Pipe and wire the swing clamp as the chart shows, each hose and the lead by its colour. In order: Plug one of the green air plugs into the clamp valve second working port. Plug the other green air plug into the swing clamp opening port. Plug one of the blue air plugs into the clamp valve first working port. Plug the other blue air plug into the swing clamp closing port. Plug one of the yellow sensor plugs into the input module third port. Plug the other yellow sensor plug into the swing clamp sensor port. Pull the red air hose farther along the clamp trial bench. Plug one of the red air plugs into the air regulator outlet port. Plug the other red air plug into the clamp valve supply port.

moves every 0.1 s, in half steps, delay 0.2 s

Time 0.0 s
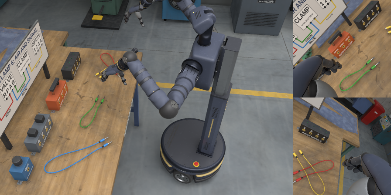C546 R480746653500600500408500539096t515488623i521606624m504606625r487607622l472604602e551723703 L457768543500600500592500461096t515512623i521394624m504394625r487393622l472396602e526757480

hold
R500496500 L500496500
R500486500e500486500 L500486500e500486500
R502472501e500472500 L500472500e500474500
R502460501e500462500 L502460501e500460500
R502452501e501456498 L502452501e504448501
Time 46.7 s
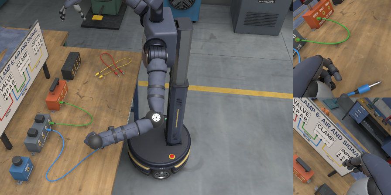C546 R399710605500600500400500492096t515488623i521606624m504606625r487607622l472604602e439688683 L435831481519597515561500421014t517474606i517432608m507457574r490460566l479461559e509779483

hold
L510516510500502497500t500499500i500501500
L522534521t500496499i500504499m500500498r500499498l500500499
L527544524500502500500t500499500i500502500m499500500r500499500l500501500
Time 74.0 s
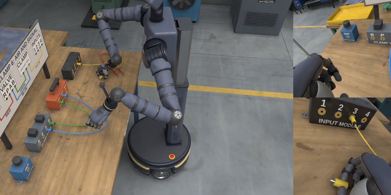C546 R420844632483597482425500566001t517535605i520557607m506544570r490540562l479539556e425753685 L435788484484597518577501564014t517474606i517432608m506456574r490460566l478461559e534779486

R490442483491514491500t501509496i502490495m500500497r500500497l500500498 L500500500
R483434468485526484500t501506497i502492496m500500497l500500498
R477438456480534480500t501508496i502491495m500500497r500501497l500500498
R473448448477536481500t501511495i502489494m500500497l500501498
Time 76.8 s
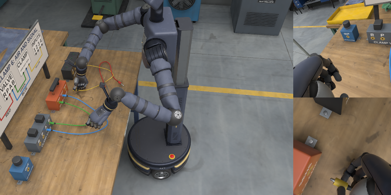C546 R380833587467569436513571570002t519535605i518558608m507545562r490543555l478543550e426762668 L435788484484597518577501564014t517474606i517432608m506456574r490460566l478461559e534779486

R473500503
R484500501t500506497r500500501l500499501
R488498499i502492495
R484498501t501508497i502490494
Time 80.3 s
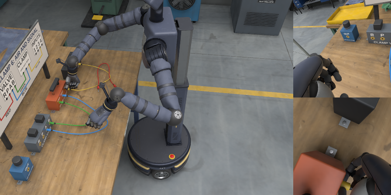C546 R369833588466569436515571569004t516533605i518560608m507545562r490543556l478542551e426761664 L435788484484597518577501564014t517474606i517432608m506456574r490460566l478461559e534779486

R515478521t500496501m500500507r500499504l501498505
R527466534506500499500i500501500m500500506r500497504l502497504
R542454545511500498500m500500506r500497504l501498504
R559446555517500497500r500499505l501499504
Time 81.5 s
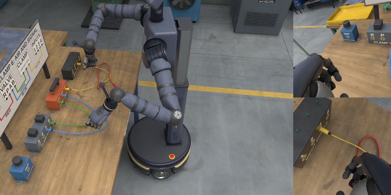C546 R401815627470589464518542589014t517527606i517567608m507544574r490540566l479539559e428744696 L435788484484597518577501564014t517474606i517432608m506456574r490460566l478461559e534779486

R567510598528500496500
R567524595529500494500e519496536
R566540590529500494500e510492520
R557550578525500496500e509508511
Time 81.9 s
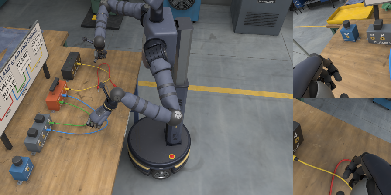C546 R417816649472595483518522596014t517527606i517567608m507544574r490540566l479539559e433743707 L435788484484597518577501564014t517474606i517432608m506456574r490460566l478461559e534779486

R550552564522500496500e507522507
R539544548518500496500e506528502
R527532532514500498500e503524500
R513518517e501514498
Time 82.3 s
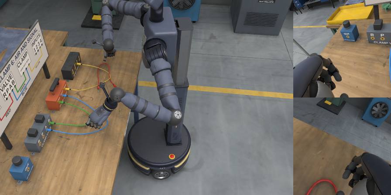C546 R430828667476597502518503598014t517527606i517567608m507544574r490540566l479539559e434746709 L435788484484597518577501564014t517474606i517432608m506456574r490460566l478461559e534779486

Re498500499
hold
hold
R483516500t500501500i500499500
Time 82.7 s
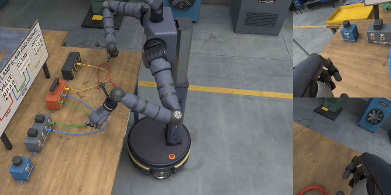C546 R431830669476597505518500598014t517527606i517567608m507544574r490540566l479539559e434747709 L435788484484597518577501564014t517474606i517432608m506456574r490460566l478461559e534779486

R464532501t501505498i501495498m500500499r500500499l500500499
R456544503498498499500t500502499i500498499m500500501r499500500l501500500
R457548501t501506498i501494498m500500498r500500498l500501499
R474540501t500499501i500499501m500500501r500500501l500500501
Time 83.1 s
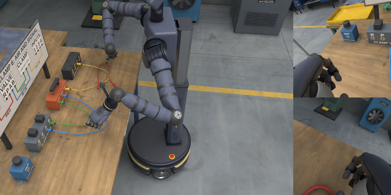C546 R426835669476597505518500598010t517529605i518565607m507544573r490540565l479539559e434749707 L435788484484597518577501564014t517474606i517432608m506456574r490460566l478461559e534779486

R492528501t501503499i501496499m500500498r500500499l500500499
R500514500t500501502i500497502m500500502r500500501l500500501
R500504497t500503501i500496501r500500501
Rt500503501i500497501
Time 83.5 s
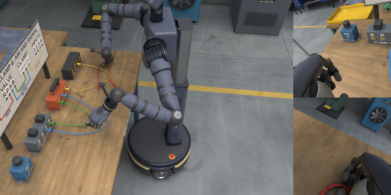C546 R421843670476597504517500598006t518532605i518562607m507544573r490540565l479539559e433753705 L435788484484597518577501564014t517474606i517432608m506456574r490460566l478461559e534779486

R502500501t500503500i501495500
Rt500503500i501495500
R502500504t500503500i501495500
R502500504i500495500
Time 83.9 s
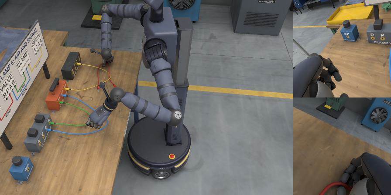C546 R421843670476597504517500598000t518535606i519557608m507544575r490540566l478539560e434753705 L435788484484597518577501564014t517474606i517432608m506456574r490460566l478461559e534779486

Rt500503500i500495499
Ri501495499
Rt500500499i501498499
Rt501508495i502491494m500500498r500500498l501500498
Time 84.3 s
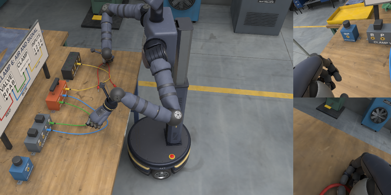C546 R422843670476597504517500598000t518536607i519553609m507544575r490540566l478539560e434752706 L435788484484597518577501564014t517474606i517432608m506456574r490460566l478461559e534779486

Rt502515491i503485490m500500497r500500497
Rt502519488i503482487l501500497
Rm500500497r500500497
Rm500500497r500500497l501500497
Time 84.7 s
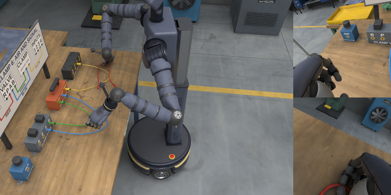C546 R422843670476597504517500598000t518536606i519552608m507544572r490540564l479539558e434753706 L435788484484597518577501564014t517474606i517432608m506456574r490460566l478461559e534779486

Rt501515492i503486491m500500497
R503500507500502500500t501511495i502490494m500500497r500500497l500500498
R509500521500504500500t500509496i501492495m500500497l500500498
R519500538500506500500t500510495i502491494m500500497r500501497l500500498
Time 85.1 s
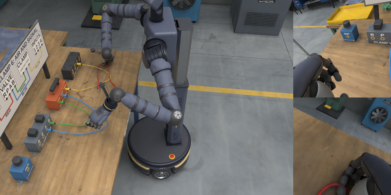C546 R422843670476597504517500598000t518536606i519552608m507544569r490540561l479539555e434752706 L435788484484597518577501564014t517474606i517432608m506456574r490460566l478461559e534779486

R527500554500510500500t500511494i501490493m500500497l500501498
R532500562500512500500t500512494m500500497r500501498l500501498
R534500566500514500500m500500497
R534502566500514500500m500501498r499501499l500501499
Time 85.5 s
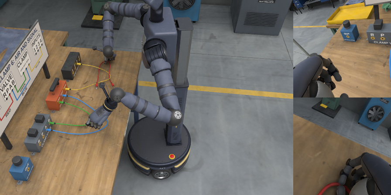C546 R426843680477597505523500597000t519536606i520552608m507544565r490541558l479540553e440751715 L435788484484597518577501564014t517474606i517432608m506456574r490460566l478461559e534779486

R534502566500512500500t500511495i501490494
R536502566501514498500l500501499e556500553
R540502564503516500500t501513493i502489492r500501499e558504549
R549502558502518501500t501515492i502487491e554496544
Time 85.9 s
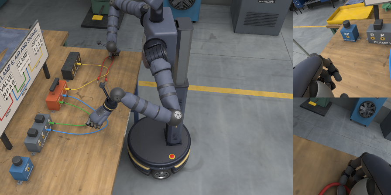C546 R434843694477597507533500594000t518536607i520552608m507545563r490541557l478541551e451749727 L435788483484597518577501564014t517474606i517432608m506456574r490460566l478461559e534779486

R560502541500522500500t501516490i502485489r500502499e550500536
R570502523501526498500t502518489i504484488e548512530
R573502508501528498500t502519488i504483487
R574500497500528500500
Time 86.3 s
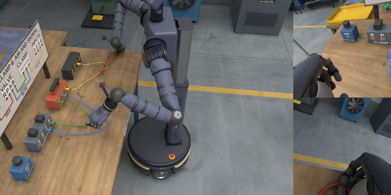C546 R446843705479597511547500588000t518536606i519552608m507545563r490543556l478542551e462750735 L435788484484597518577501564014t517474606i517432608m506456574r490460566l478461559e534779486

R572500493500526500500
R563502491500522500500t502518489i504484488
R547502492500518500500t501514493i503488492m500500499
R531500495500512500500t501510495i502491494r500500499
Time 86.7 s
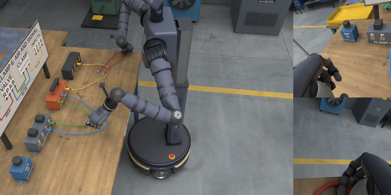C546 R462843705481597516564500577000t518537606i519551608m507545563r490543556l478542551e467753737 L435788484484597518577501564014t517474606i517432608m506456574r490460566l478461559e534779486

R514500498t501512494i503489493
Rt501513493
Rm500500501
Ri503488492
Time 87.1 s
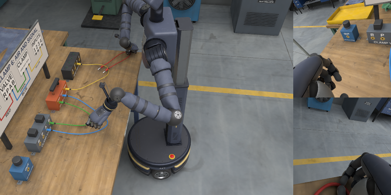C546 R468843704482597517570500572000t518536606i519552608m507545562r490543555l478542551e468753738 L435788484484597518577501564014t517474606i517432608m506456574r490460566l478461559e534779486

R502502501498502499500t501514493
R509502501498504499500t501514492i503487491
R520502500500504500500t501516491i503486490
R528502498500506500500t502518490i504484489
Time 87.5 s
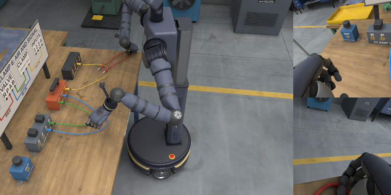C546 R468843704483597517571500571000t518536606i519552608m507545563r490543555l478542550e468753738 L435788484484597518577501564014t517474606i517432608m506456574r490460566l478461559e534779486

R534502497500510500500t502519488i504483487r500500501
R538502498500510500500
R538502498500510500500
R536502499498510499500
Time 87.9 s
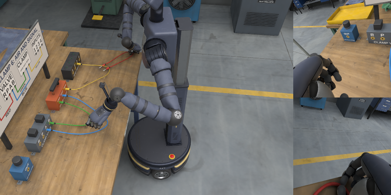C546 R475843703484597518575500566000t518537606i519551608m507545563r490543556l478542551e470754739 L435788484484597518577501564014t517474606i517432608m506456574r490460566l478461559e534779486

R528502498498508499500
R523502499
R516502499500502500500
R507502500500502500500
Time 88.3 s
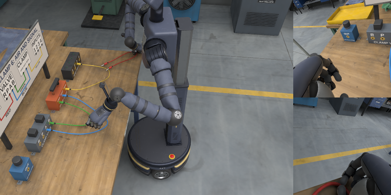C546 R482843703485597519578500562000t518537606i519551608m507545563r490543556l478542551e472754740 L435788484484597518577501564014t517474606i517432608m506456574r490460566l478461559e534779486

R503502500
hold
hold
R500500500t502518490i504485489e491494499
R501498498t501509496i502494494m500500502r500498502l501499502e496498499
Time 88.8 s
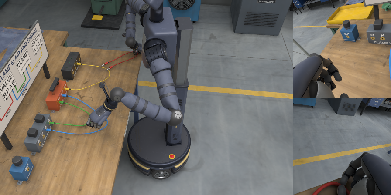C546 R482843703485597519579500561000t518537606i519551608m507545563r490543556l478542551e473754740 L435788484484597518577501564014t517474606i517432608m506456574r490460566l478461559e534779486

R501496498t499497499i499509499m499499508r500499504l501498505
R500492500t499490500i497515500r500498506l501498508
R492480497500494500500t498488501i495516501
R483468493500486500500i497510500m500500505r500500502
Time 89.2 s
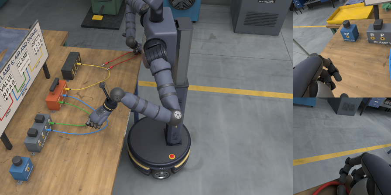C546 R483842703485597519579500561002t518534605i520559607m506544569r490541560l479540555e473754740 L435788484484597518577501564014t517474606i517432608m506456574r490460566l478461559e534779486

R465474484500470500500i499503500r500500502l500500502
R449486475500452500500t500499500r500500502e454512474
R439492468500444500500t500501500e443514466
R435494468502442501500t500501500i500499500r500500502e447512467
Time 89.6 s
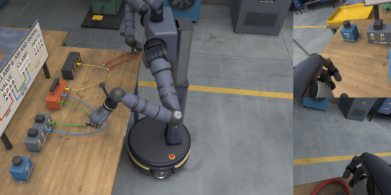C546 R475837699482597514563500578016t517525607i517568608m506544574r490541564l479539559e468754738 L435788484484597518577501564014t517474606i517432608m506456574r490460566l478461559e534779486

R437494464502440501500e450508466
R442494461500440500500e452502468
R446494459500440500500e455498467
R448492455500440500500r500499501
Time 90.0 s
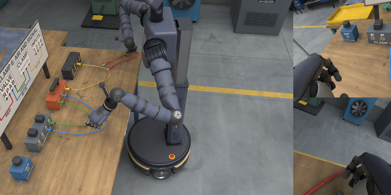C546 R461836691477597505522500598015t517526607i517568608m506544574r490541565l479539560e457755730 L435788484484597518577501564014t517474606i517432608m506456574r490460566l478461559e534779486

R450492449500440500500
R454494447499440502500
R455494446499440502500
R458494445500442500500
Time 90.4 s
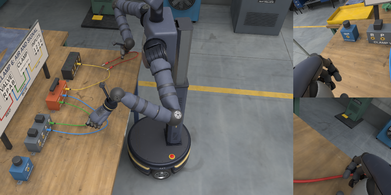C546 R450834679477597494475500597014t517527607i517568608m506544574r490540566l479539560e448753723 L435788484484597518577501564014t517474606i517432608m506456574r490460566l478461559e534779486

R463496446500446500500
R466496451499450502500e471472472
R474496461499460502500e474472471
R483498473500474500500e476474475
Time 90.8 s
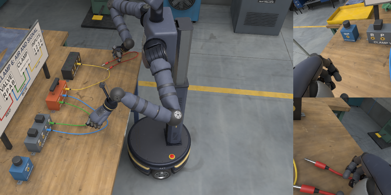C546 R441833667481597485437500578014t517527607i517568608m506544574r490540566l479539560e440748717 L435788484484597518577501564014t517474606i517432608m506456574r490460566l478461559e534779486

R492498487500488500500e484484481
hold
hold
hold
